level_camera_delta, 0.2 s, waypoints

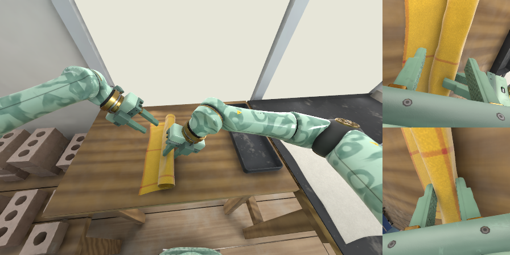R -72 400 238, -58 81 -4, 81 58 6, 27. L -151 348 319, 58 82 5, 82 -58 5, 54. Base. Camera 438, 0 74 67, 100 0 0

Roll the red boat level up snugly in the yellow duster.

R487497499503500463496 L500500500500500501500 B500500500
